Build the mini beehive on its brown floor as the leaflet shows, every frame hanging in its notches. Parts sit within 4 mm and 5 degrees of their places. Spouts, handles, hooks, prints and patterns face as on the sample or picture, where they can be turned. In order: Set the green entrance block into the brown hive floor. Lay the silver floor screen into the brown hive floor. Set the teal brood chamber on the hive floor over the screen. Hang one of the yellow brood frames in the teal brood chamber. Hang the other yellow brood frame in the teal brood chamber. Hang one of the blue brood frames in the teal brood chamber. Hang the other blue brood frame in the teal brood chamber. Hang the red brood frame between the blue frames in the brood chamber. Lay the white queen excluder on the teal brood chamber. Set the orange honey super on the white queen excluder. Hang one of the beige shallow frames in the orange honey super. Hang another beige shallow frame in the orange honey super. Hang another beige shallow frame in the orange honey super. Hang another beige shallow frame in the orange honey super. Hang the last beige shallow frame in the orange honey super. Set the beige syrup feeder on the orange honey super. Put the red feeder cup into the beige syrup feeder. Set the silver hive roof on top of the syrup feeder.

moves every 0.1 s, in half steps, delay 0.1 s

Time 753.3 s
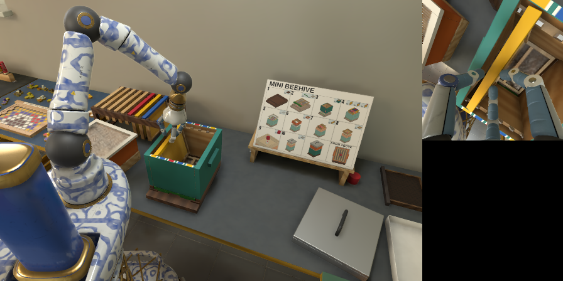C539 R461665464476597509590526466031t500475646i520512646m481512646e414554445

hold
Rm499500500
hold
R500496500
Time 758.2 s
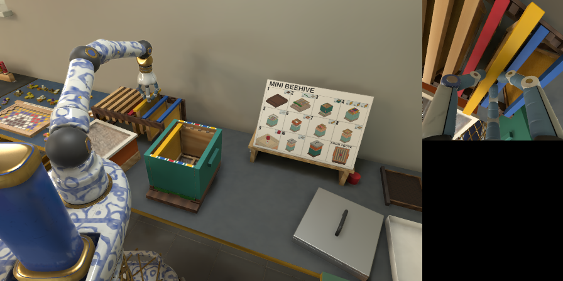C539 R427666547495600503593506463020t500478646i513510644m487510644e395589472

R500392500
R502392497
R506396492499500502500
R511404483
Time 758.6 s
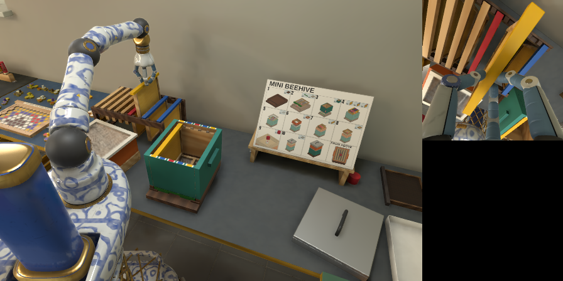C539 R427643547495600503593506463019t500478646i512510644m487510644e398582470

R529420462
R545436438
R554454423e484438458
R559468417498498499500
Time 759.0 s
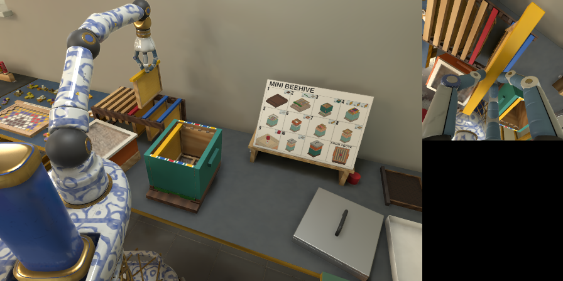C539 R434624537494600503593507463019t500478646i512510644m488510644e400569462

R560476415
R563478415
R563476415
R563472415
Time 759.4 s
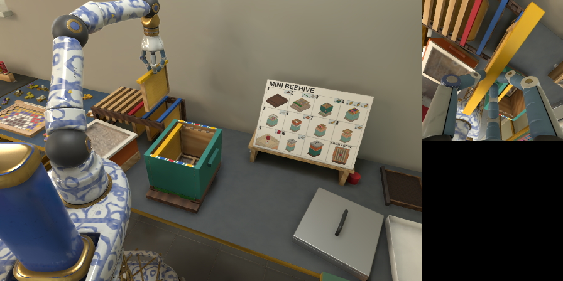C539 R446619518494600503593507464019t500478646i512510644m488510644e400558452

R566474414498498499500
R567480415
R567492415
R566502414e519484475
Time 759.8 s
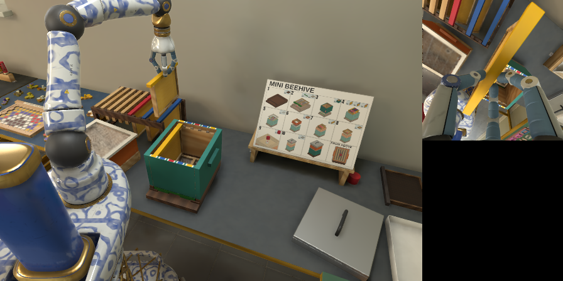C539 R460615500494600503593507465019t500478646i512510644m488510644e404551443

R566510414
R564514416497498500500
R566516417
R566518417
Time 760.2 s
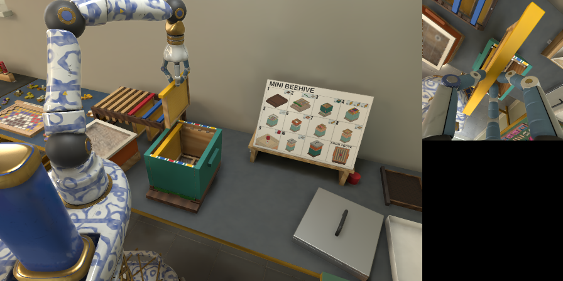C539 R474617481494600503594507465019t500478646i512510644m488510644e409548438

R564518416
R564520416
R563522417
R560522422
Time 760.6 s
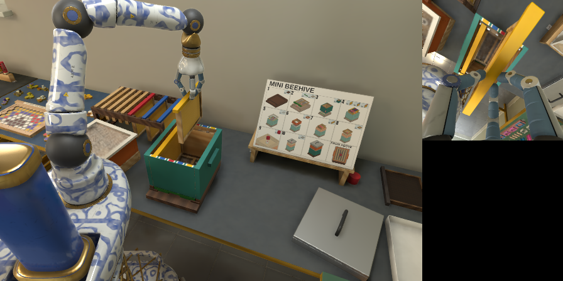C539 R487622463494600502594507465019t500478646i512510644m488510644e416548435

R545520441
R529516462
R513510483
hold
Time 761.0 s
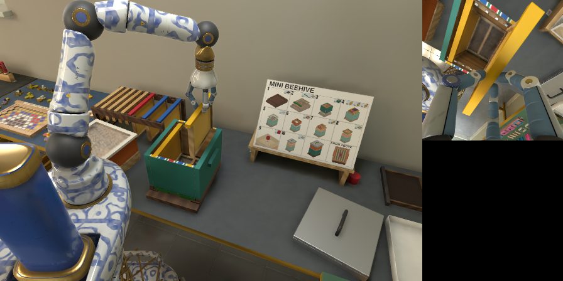C539 R496626452494600502594507465019t500478646i512510644m488509644e421548435

hold
hold
R489502504503502502500
R481508508505502504500e493498502
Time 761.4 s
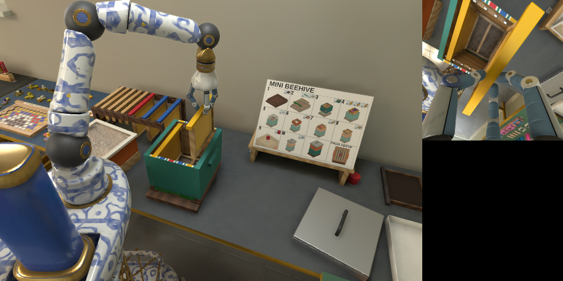C539 R496626452494600502594506465019t500478646i512510644m488509644e421549435

R485522506
R495542504502500501500
R502572501
R501596498
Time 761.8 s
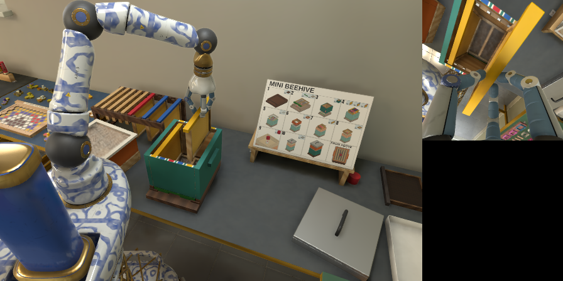C539 R493633453492600505593509465019t500478646i512510644m488510644e421550437

R500610500
R500608500500500500500
R500592500
R500572500
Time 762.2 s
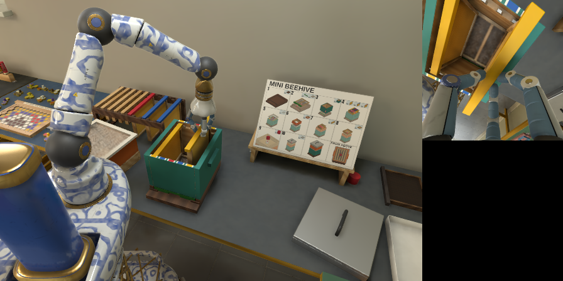C539 R493654453492600504593509465019t500478646i512510644m488510644e426555443

R498548499
R498532499e506516515
R500518500t500506498i499497499m502497499
Rt500501499i504500501m496500501
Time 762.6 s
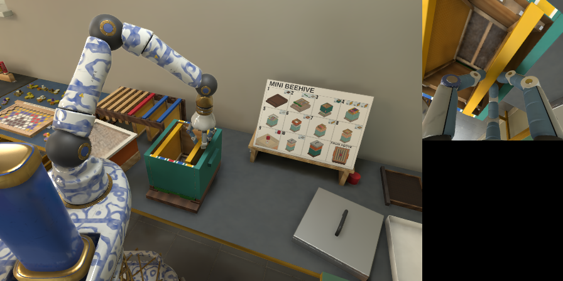C539 R493666453492600504593509464019t500478646i512510644m488510644e429560447

R500500500t500498500i508502502m492502502
R500500500500500497500t500497500i509502502m491502502
R497498500496500489500i508502502m491502502
R494492501491500478500m495501501
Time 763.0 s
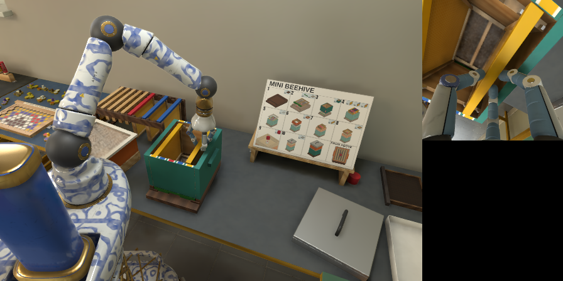C539 R493667453493600504593508465028t500476646i518511646m482511646e429560448

R493490502487500470500i501501500m499501500
R494492501487500470500i499500500m501500500
R496492502487500470500t500501500
R496492502489500471500
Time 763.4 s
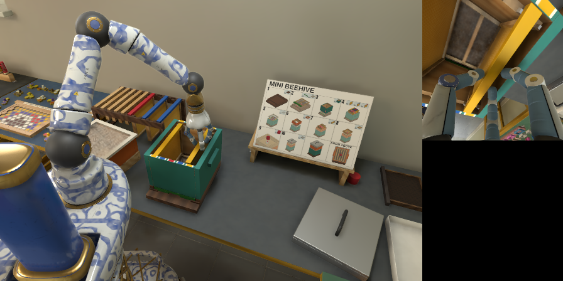C539 R492665453511599496593489465034t500475646i522512646m478512647e418558449

R500494500492500481500
R510498497
R514500495
R512500494
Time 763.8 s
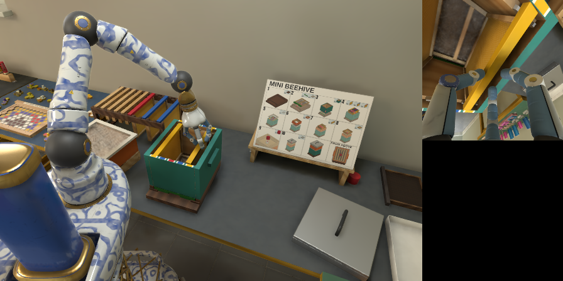C539 R493664453524597491590474466032t500476646i521512646m479512647e410558451

R507500498
hold
hold
hold
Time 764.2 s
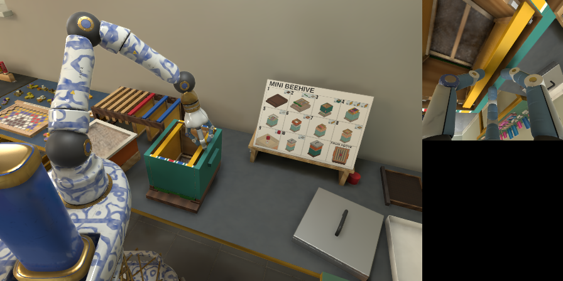C539 R495664452524597491590474466032t500476646i521512646m479512647e412559451

hold
R498486499
R498470499t500498500i501501500m499501500
R495452506502500501500
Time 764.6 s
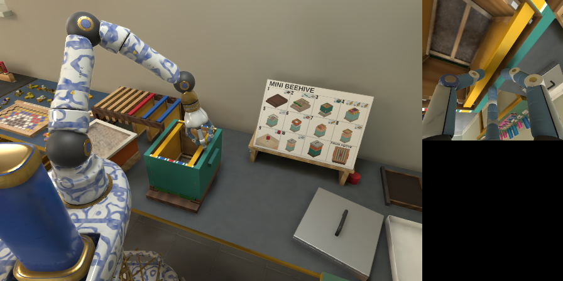C539 R495663452524597491590474466032t500476646i521512646m479512647e411558451

R489442517
R476446547501500506500
R462462576501500508500
R454480593503500510500
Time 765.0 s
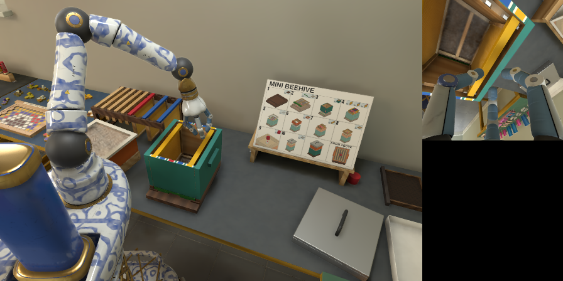C539 R491651459522597492591477465035t500474646i522513647m478513647e405556448

R451492596503500510500e478520526
R451498596504500511500e483526529
R451506596506500509500
R451512596506502509500
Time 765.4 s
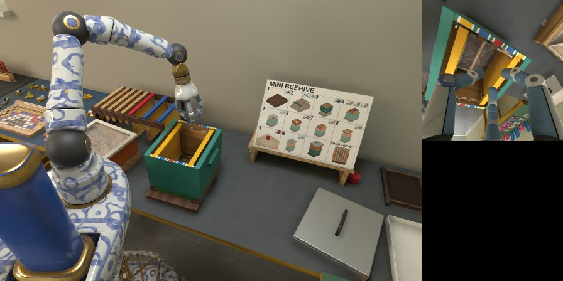C539 R481650480515599494592484465035t500474646i522513647m478513647e401561454

R453516595504502511500
R453520595504500511500
R454524596504500511500
R453526595506500509500
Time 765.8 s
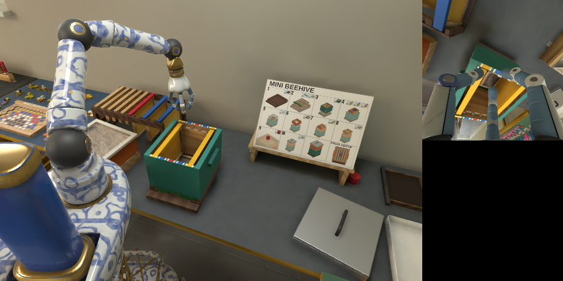C539 R472652498509599496593490464035t500474646i522513647m478513647e400566459

R454528593507500510500
R455530592507500510500
R458534591506500509500
R459544587506500509500e516562535
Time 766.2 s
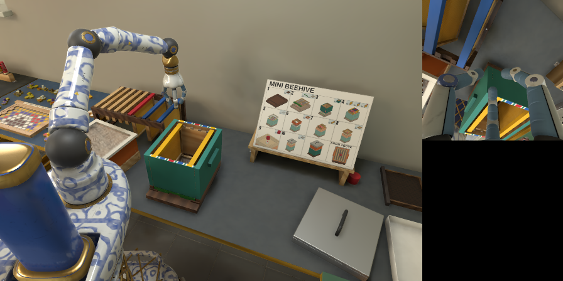C539 R462658518502600499593497463035t500474646i522513647m478513647e403575466

R462550576506502509500
R476548552
R491540526503500502500
R498524509
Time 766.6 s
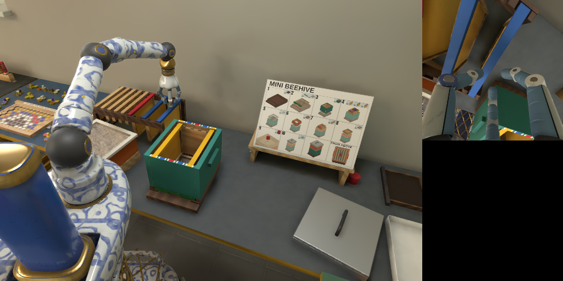C539 R455668534497600500593503462035t500474646i522513647m478513647e406588472

hold
R503500500502500501500
hold
hold
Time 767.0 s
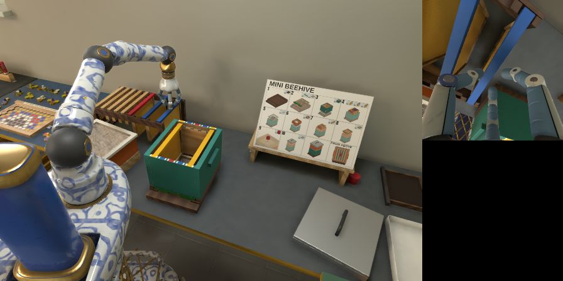C539 R454671535496600502593504463035t500474646i522513647m478513647e407590473

R500506500
R500516500
R502526501
R502530501t500502500i498498500m503498500
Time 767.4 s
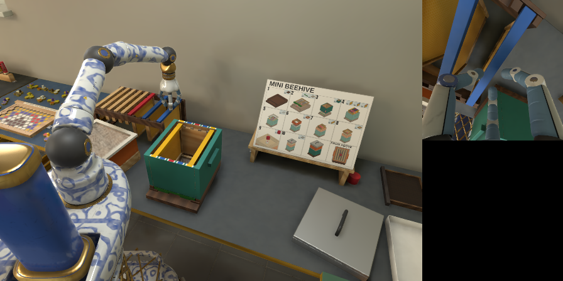C539 R454673535496600502593504463035t500474646i522513647m478513647e407590473

R500522500t500505500i496497500m504497500
R498510499m504497500
R500502500t500499500i496498500m505497500
Rt500498500i496498500m505497500
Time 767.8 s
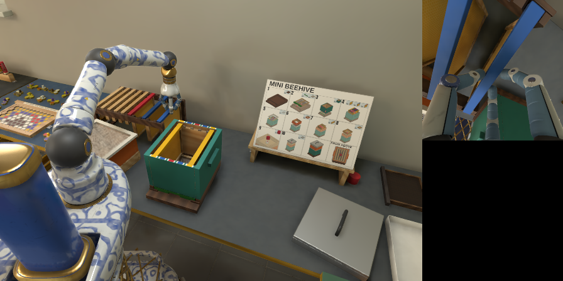C539 R455677536496600502593504463029t500477647i519511647m481511647e407592474

Rt500502499i498499499m502499499
Rt500507498i495497497m505497497
R500496500t500511497i492495495m508495495
R498484499t500510497i491494495m509494495
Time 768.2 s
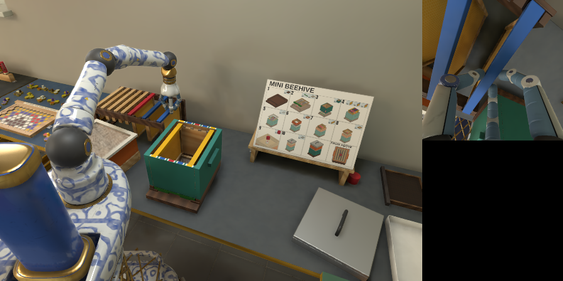C539 R455677536496600502593504463024t500477646i516510646m484510646e407593474

R498466499
R498436499t500509496m507494496
R500410500
R500392500
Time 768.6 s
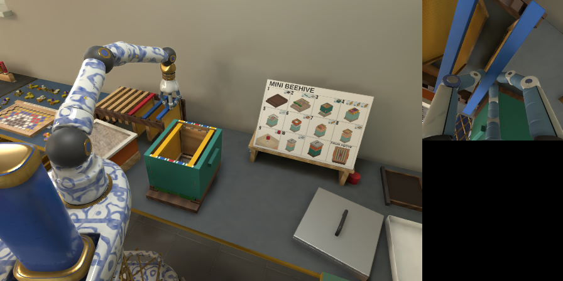C539 R454670536496600502593504463019t500478647i512509644m488509645e407589473

R501388498
R501386498e511472486
R500388497
R502400484
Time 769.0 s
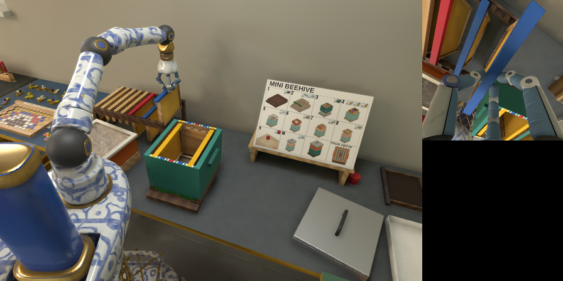C539 R454644536496600502593504463019t500478646i512509644m488510645e409579468

R510414464
R517430438
R521446413
R522458399499498502500
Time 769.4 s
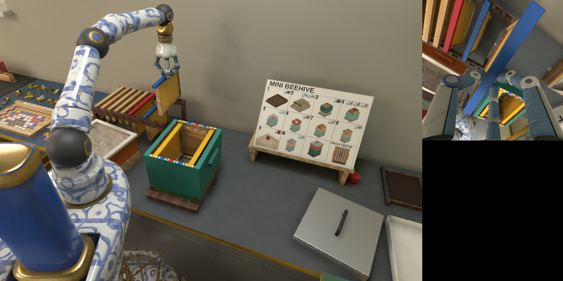C539 R456628528496600502593505463019t500478646i512509644m488510644e408571463

R523466394e474438445
R526470394
R526472394
R527478389
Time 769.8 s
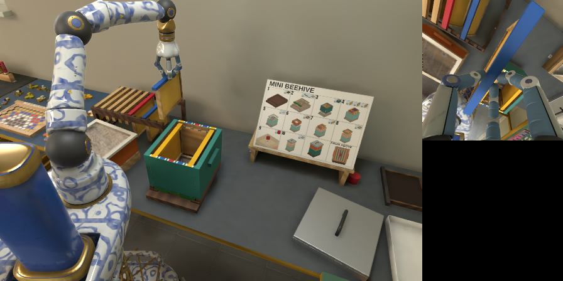C539 R461620506495600503593506464018t500478646i512509644m488510644e403557450

R525484388
R524494390497498500500
R525504391e500466437
R526516394e502472441
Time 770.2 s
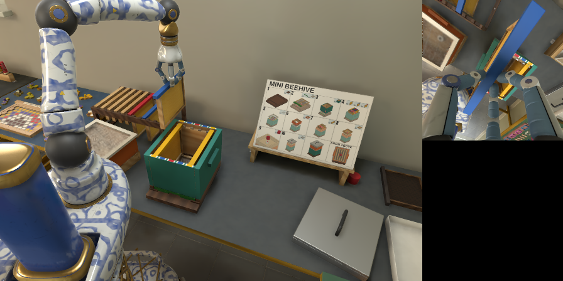C539 R466617480494600502593506464018t500478646i512509644m488510644e402545432

R521528403e506478446
R517534432e507488468
R510534464e504496491
R503522487e502500501
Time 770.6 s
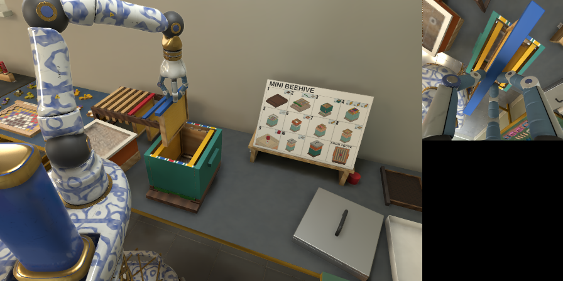C539 R470624462494600502593506465018t500478646i512509644m488510644e404542424

Re499500502
hold
hold
R502506501502500504500
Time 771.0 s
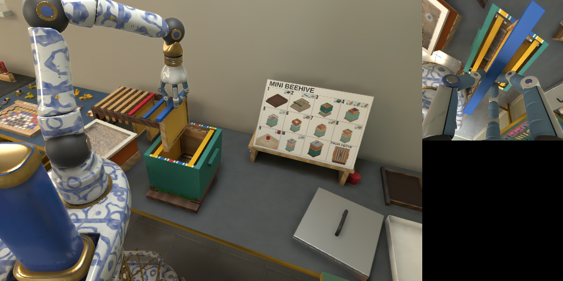C539 R470625461494600502593506465018t500478646i512509644m488510644e404541424

R503514500505500506500
R501524498
R500534500
R500558500502498501500
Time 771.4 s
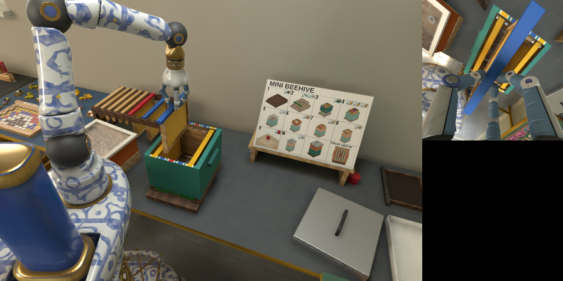C539 R470629461491600504593509465018t500478646i512509644m488510644e405542426

R500582500
R500596500500500500500
R500596500
R500592500
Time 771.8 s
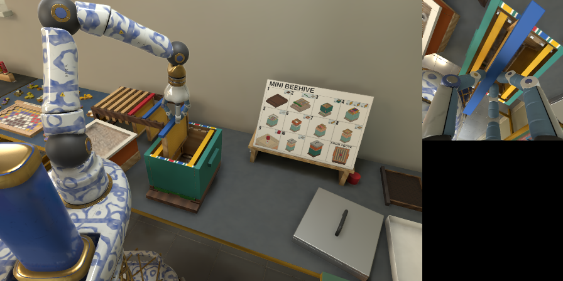C539 R470645462491599504593510465018t500478646i512509644m488510644e407546434

R501584498e518530546
R500562497
R500542500
R500528500
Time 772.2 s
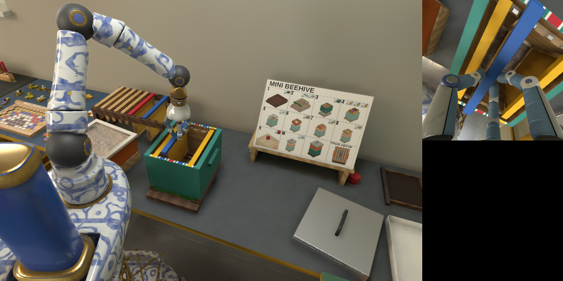C539 R470663461491600504593510465018t500478646i512509644m488510644e412553444

R500522500t500507498i496496498m503496498
R498514499t500502499i499499499m501498499
R500506500t500499500i501500500m499500500
Rt500499500i502501500m499501500
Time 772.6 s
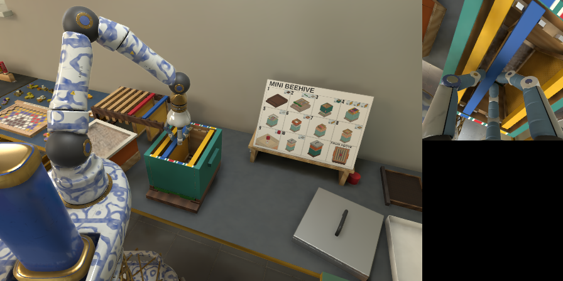C539 R470668461491600504593509465019t500478647i512510644m488510644e413554446

Rt500499500i502501500m498501500
Rt500499499i502501500m498501500
hold
R500498500
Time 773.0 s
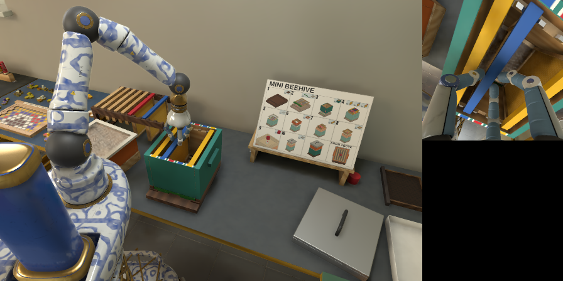C539 R470668461491600504593509465024t500476646i514511644m486511645e413554446

R500488500i503500500m497501500
R497476500500502500500i504501501m495501501
R496456505t500500501i505501502m495501502
R493442512t500499501i505502502m495501502
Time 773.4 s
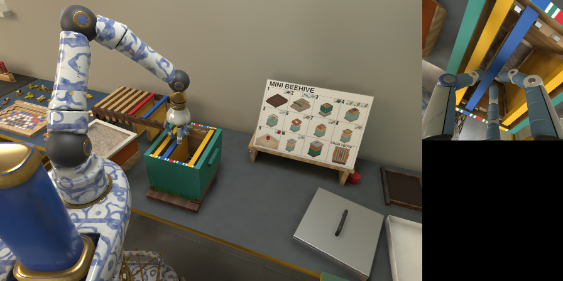C539 R469663462491600504593509464029t500475646i518512645m482512645e411552443

R481444541m496501501
R469458570t500499500i503501501
R460474588498500499500
R458486594e464522530
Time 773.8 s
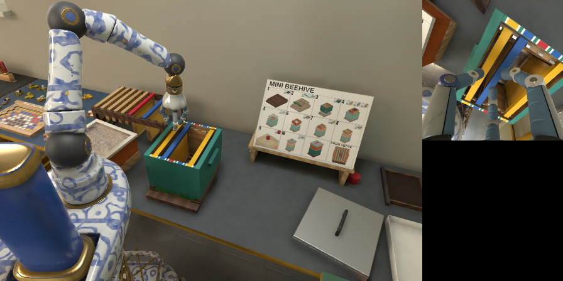C539 R465654472492600504593509464034t500475647i521513646m479513646e407550441

R456494597
R457500598501502498500
R459506597
R457510596
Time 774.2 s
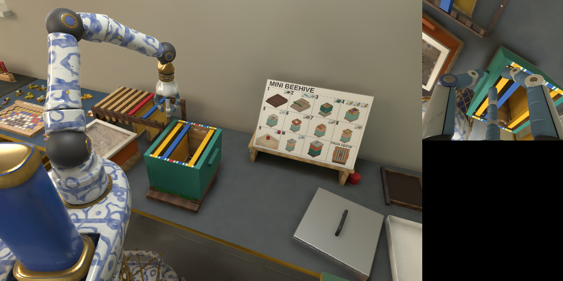C539 R455653496493600503593507463035t500474647i522513647m478513646e399558450

R457514596
R458518594500500500500
R458522594
R461526594501500498500
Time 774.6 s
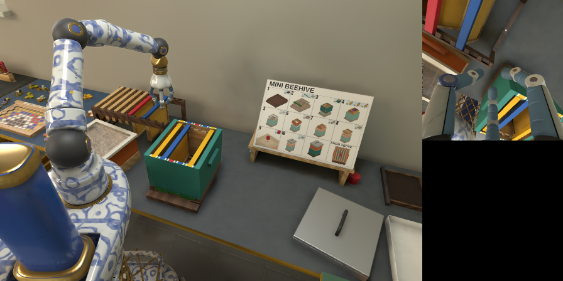C539 R448656514494600502593507463035t500474647i522513647m478513646e397565457

R462528592e494560544
R461532591e499566544
R464540586501502498500
R470548575
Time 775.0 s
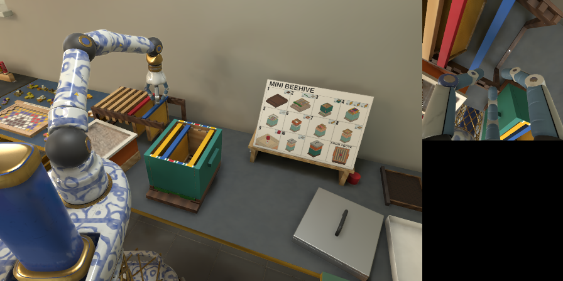C539 R439663536495600501593505463035t500474647i522513647m478513646e397582469

R481546551
R491538526
R498520509
hold
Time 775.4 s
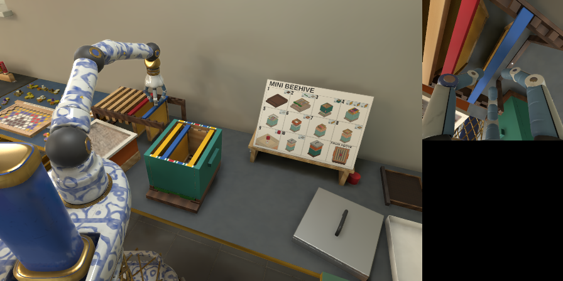C539 R436671543495600502593505462035t500474647i522513647m478513646e399590473

hold
hold
hold
R503508500
R503518500500498500500
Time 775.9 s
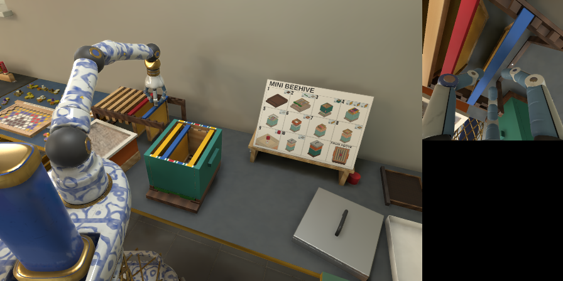C539 R436671543495600502593505462035t500474647i522513647m478513646e399590473

R500528500
R500532500t500503500i497498500m502498500
R500522500t500505500i496497500m504497500
R500510500t500505500i495497500
